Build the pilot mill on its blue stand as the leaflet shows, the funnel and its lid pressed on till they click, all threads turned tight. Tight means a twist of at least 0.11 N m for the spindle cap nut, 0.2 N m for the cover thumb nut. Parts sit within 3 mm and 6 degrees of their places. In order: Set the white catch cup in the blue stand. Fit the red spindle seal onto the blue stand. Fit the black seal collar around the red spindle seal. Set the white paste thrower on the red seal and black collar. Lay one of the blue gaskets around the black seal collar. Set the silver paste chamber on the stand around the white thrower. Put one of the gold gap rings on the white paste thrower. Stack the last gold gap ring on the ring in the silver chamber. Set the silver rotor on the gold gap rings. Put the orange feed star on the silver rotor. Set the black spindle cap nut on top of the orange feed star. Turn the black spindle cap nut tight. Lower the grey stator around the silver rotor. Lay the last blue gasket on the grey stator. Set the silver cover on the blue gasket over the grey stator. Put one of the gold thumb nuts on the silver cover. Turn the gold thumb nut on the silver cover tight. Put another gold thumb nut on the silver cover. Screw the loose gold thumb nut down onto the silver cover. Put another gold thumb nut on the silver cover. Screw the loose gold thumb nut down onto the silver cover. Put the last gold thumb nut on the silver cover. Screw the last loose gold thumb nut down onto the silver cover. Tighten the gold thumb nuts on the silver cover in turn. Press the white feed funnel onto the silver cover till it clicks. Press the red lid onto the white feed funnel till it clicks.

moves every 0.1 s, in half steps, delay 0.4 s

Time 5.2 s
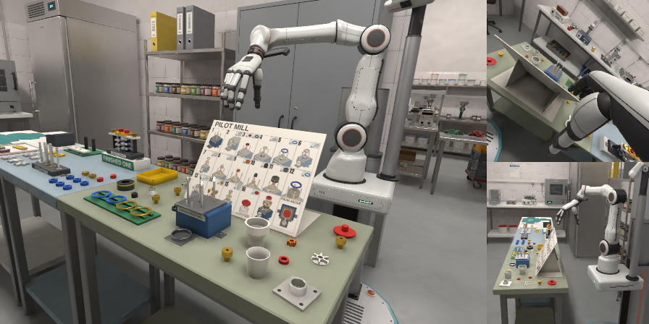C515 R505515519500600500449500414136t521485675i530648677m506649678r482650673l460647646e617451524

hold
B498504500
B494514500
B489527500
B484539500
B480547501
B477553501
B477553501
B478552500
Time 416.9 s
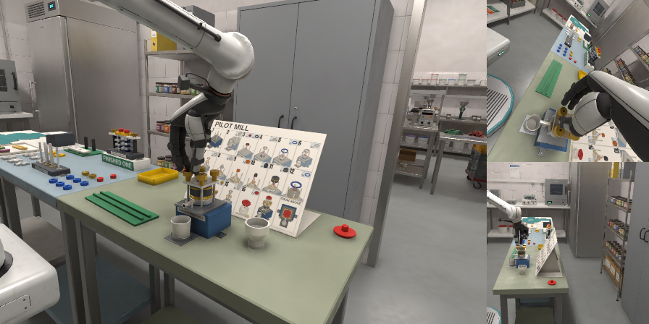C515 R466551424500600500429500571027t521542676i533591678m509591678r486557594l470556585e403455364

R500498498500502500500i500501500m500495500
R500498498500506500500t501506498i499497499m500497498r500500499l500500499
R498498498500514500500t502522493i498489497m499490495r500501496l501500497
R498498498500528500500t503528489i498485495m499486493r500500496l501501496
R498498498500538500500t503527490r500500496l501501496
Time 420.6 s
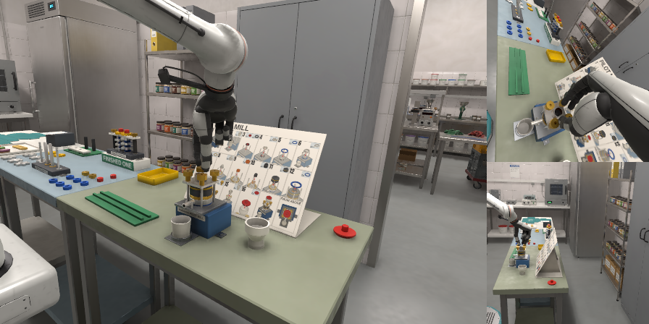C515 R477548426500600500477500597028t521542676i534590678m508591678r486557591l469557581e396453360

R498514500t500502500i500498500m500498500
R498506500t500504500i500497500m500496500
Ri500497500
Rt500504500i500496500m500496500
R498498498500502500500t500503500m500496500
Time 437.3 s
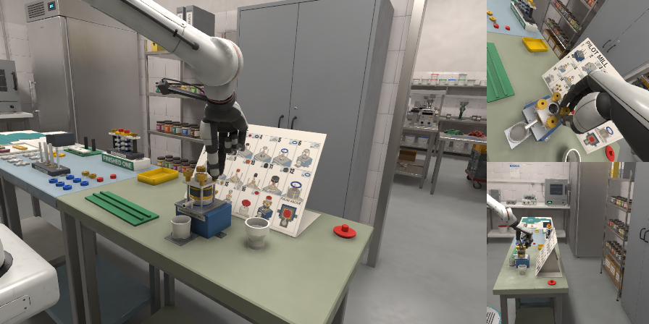C515 R482553427499600500511500599013t516549676i534583678m509584677r486557586l470557577e396453359

Rt515541482
Ri495480492r500502499
hold
Rt512531488i495484494m500486494
Rt504511497i498495498m500495498r500499500
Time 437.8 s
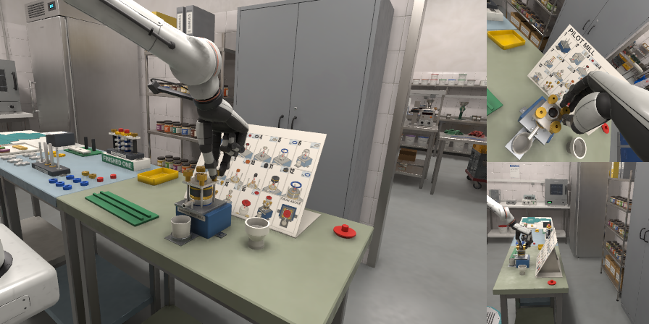C515 R482554427499600500538500593011t515550675i535582677m508583677r486559580l469559573e387452357

Rt500499500i500501500m500501500
R500496500t500499500m500501500
Rt501499500i500502500m500502500
Rt501499500i500502500m500502500
Rt501497500i500504500m500504500
Rm500502500
Ri500502500m500500499
Rt503499500i499501500m501500500r500499506l501497503
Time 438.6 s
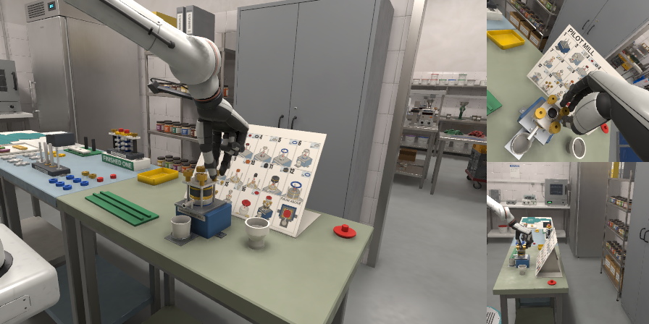C515 R482553427500600500538500593017t514547676i536585678m508585677r486559580l469559573e386452356

Rt504500500r500499505l501496505
R498496500t504500501i499501500m501501501r500498510l501498507
R498492500t503500501m500501501l500499505
R498482498500502500500i499500500r500499506
R498476500500504500500t501498500i499502500m500503500l500500502
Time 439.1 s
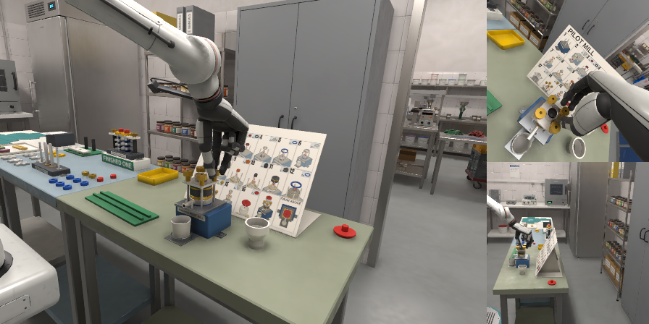C515 R482553427500600500538500593023t517544676i535588678m508588677r486558583l469557575e386452356

R490480506500510500500t501498500r500500502l501500503
R480490512500518500500
R472494518500528500500l501500502
R466498521498534500500
R466498521498532498500l500500501
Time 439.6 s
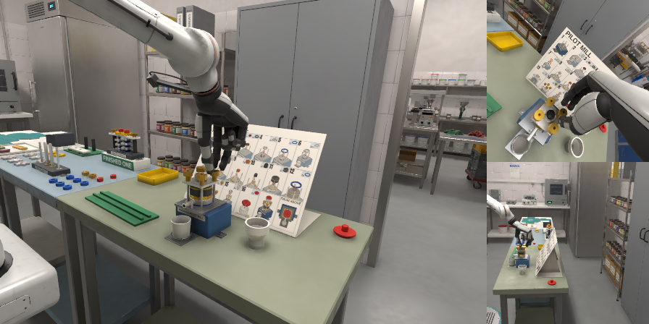C515 R482549427500600500540500592026t520543677i534590678m509590678r486557593l469555582e385451356

R470500520500530498500
R480508514502520500500
R490520506502508500500
R498522502500502500500
R500518500t500502500i500499500m500498500
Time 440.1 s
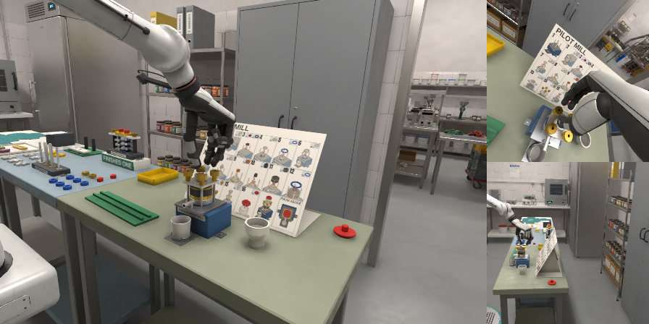C515 R474549432500600499564501577028t521542677i533591678m509591678r486557593l470555584e376451351

R500510498t500505500i500496500m500495500
R498504498i500496500
Rt500504500i500495500m500495500
Rt500499500i500495500m500495500
R500500500500506500500t500501500i500499500m500499500
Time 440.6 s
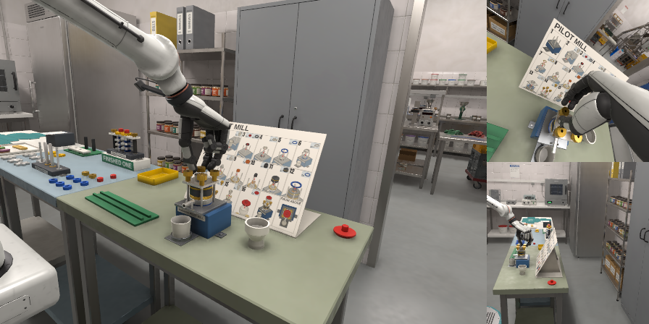C515 R472553434500600499569501573025t521544677i533590678m509590678r486557593l470555584e375451351

R500500498500512500500t501514496i499495498m500495497r499501499l500500499
R498500498500520500500t503531489i498488495m499488494r500500496l501501496
R498498500500530500500t505543481i497480492m499480490r500500496
R500498500500536500500r500500496l501501496
R500498500500536500500t506541482i496480493r500500496l501501497
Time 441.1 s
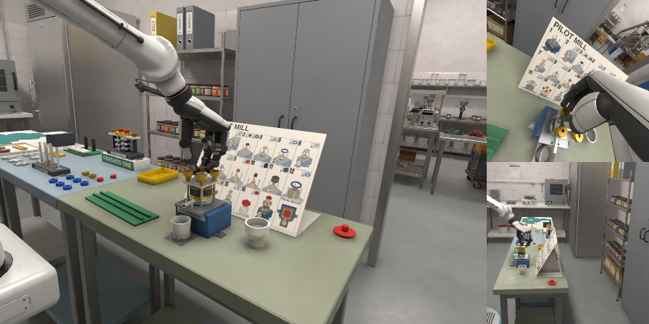C515 R472554434500600499571501570018t521546677i534586678m509585678r486557593l470555584e375451351

R500498502500538500500r500500496l501501497
R500498502498542498500i495480492r500501496l500501497
R500498502498542498500r500501496l500501497
R500498500498540500500
R502498500498534500500r499501496l500501497
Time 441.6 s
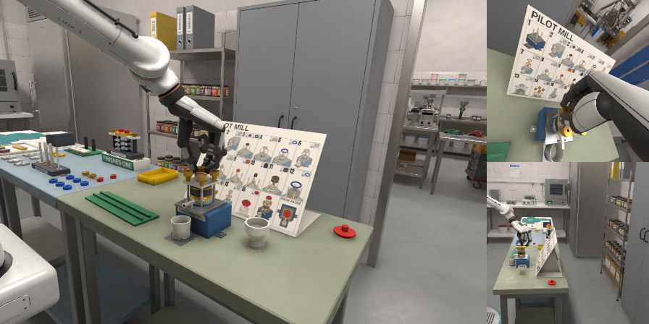C515 R471554433499600500589501546013t521550676i534585678m509584677r486557587l470557579e374451349

R502498500498520500500
hold
R502498500500500500500r500502499l500501499
R502498500500500500500
hold
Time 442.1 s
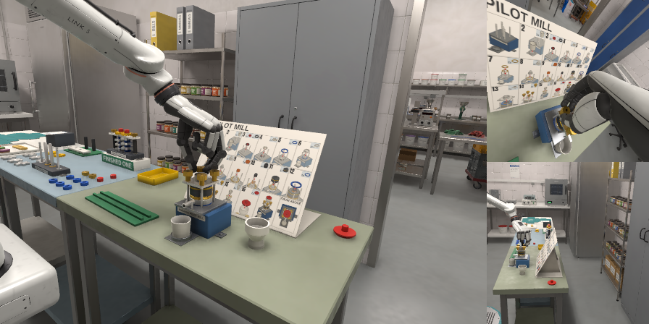C515 R471554434500600500599500512013t520549676i533585678m509584677r486558581l469559574e377451352

Rt505532487i498485494m499486493
Rt502511497i499495498m500495498
R502498498500498500500t500499500i500501500m500501500r500499500
R502498498500494500500t500499500i499502500m500501500
R500500500500490500500t500499500i500502500m500502500
R500500498500480500500t500499500i500502500m500503500
R500500498500468500500t500499499i500502500m500503500
R500498498500462500500t500499499i500501500
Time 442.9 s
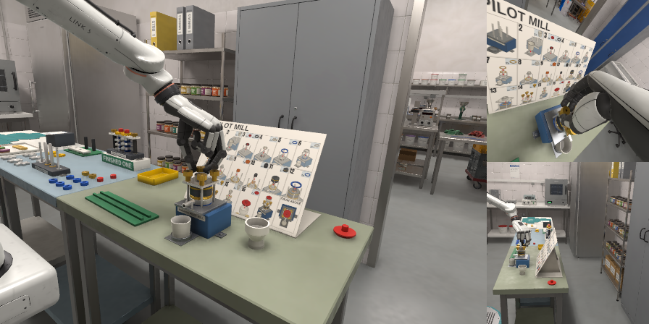C515 R472554434500600499599500512017t521547676i534586678m509585677r486559580l469560573e378451352

R498498498500460500500t500499499i500499500m500501500
R500498498502460500500i500499500m500499500
R500498496502462500500t500499500m500499500r500499503l501498503
R500498496502464500500t500499501i500501500m500501500r500499505l500498504
R500498498502464502500m500501500r500499505l501496505
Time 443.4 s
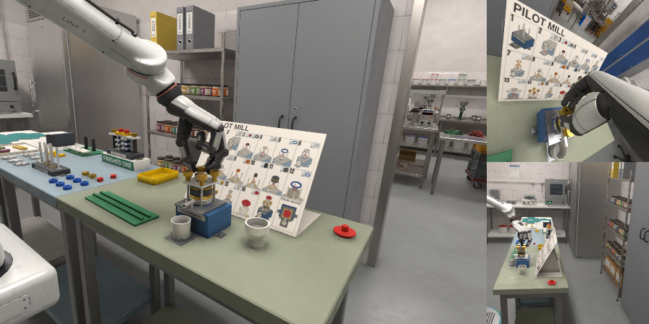C515 R472554434500600498593501538022t521545676i533588678m509589677r486559580l469560572e375451350

R500498500502470502500l501497504
R500500500502480500500t500500501r500499509l501499508
R500500498502490500500t500504500i500496500m500496500
R500500498500496500500t500505500
Rt500505500i500496500m500496500
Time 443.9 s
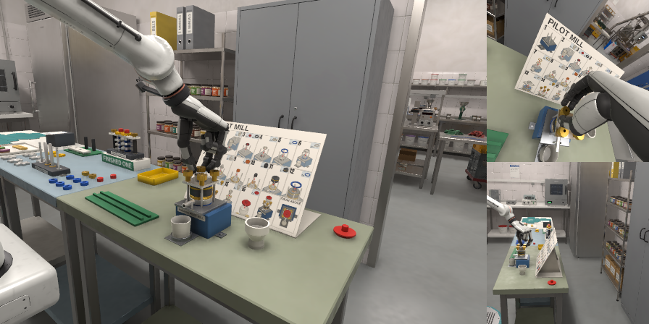C515 R472554434500600499574501568023t521544676i533588678m509589677r486558585l469556577e374451350

Rt500502499i500499500m500499500
R500498498500506502500t502519494i499492498m500493497r500501498l500500498
R500500498500512502500t504534486i497484494m499485493r500500496l501500496
R498500500500520500500t505542481i496479491m499481490r500500496
R498498500500528498500i496480492r500500496l501501496
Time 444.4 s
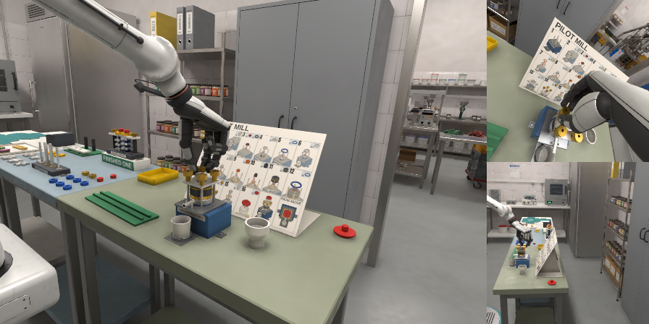C515 R472554434500600499569500573018t521546677i534586678m509586678r486557594l470556585e375451351

R500498500500534500500t505541482i496480492m499481491r499500496l501501496
R500498500500538500500r499500496
R500498500500538500500r500501496l500501497
R500498500500540500500r500501496l500501497
R500498500498544500500
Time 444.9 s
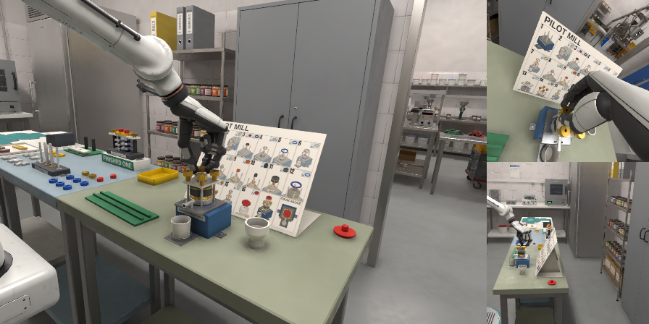C515 R471554434499600500581501559013t521550676i534584677m509585677r486557588l470557579e374451350

R502498500498542498500r500501497l500501497
R502498500498536498500
R502498500500520500500r499502498l500501498
R502498498500506500500
R502498498
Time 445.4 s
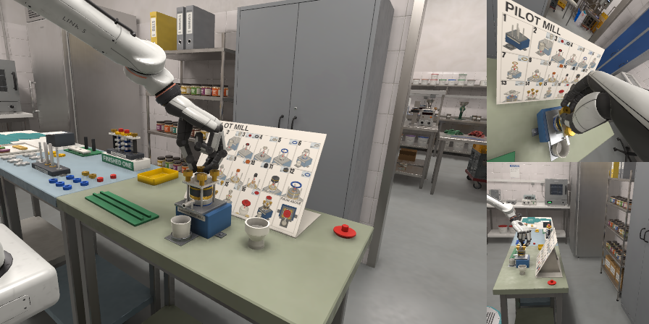C515 R471554434499600500597501524013t520550676i533584677m508584677r486558583l470558575e376451350

Rr500502499
hold
Rt504525491i498488496m500488495r500501499
Rt501504499i500498499m500498499r500499500
R502498498500498502500t500499500i500501500m500501500
R502500498500494502500t500499500i500502500m500502500
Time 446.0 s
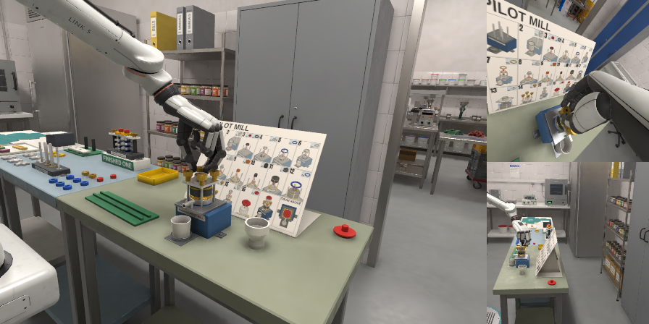C515 R471554434500600499599500511013t520550676i533584677m508584677r486561580l469559572e377451352

R500500498500488500500t500499500i499502500m500502500
R500500498500476500500t500499499i500502500m500503500
R500500498500466500500i500502500m500503500
R500498496502462500500i500501500m500502500
R500498498502460500500i500499500m500499500
R500498498502460500500t500498500i500499500m500499500r500499502l501498503
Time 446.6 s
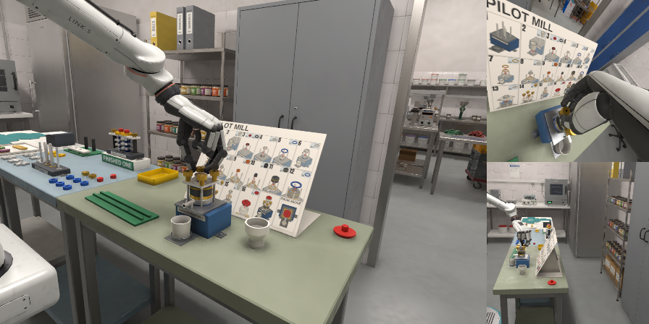C515 R472554434500600499599501516019t520546676i533587678m508586677r486560580l469559572e377451352

R500498498502462500500t501498501i500501500r500499505l500499504
R500498498502464500500t501499501i500501500m501501500r500499505l500499504
R500498498500466500500m501501501r500498509l501498507
R500500498500474502500i500501500r500499507l501498506
R500500498502484502500t500502500i500499500m500498500r500499507l501499507
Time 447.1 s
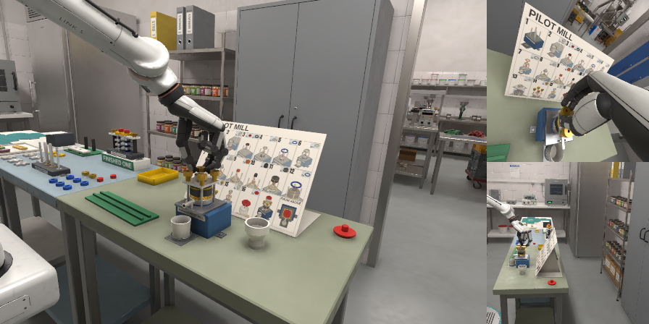C515 R472554434500600499587501550021t520545675i533587678m508588677r486559580l469559573e374451350

R500498498502492500500t500504500i500497500m500495500
R500498498502496500500m500495500
Rt500501500i500496500m501500500
R500500500500502500500t500507498i500498499m500496498l500500499
R498500500500508500500t502524492i498490497m499489495r500501497l500500497
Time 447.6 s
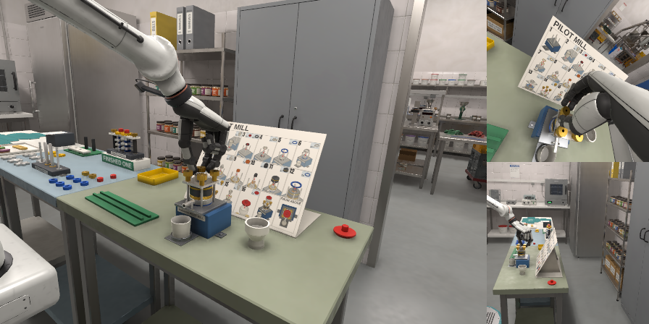C515 R472554434500600499570501572022t521545676i533589678m509588678r486557592l470556583e375451351

R498500498500514500500t503531488i498487495m499485493r500500496l501500496
R500498500500522500500t504532488i498486495m499485493r500500496l501501496
R500498500500532500500t504531488m499485493r500500496l501501496
R500498500500536500500t505536485i497484494m499483492r500500496l501501497
R498498500500536500500t505539483i496482493m499481491r500501496l500501497
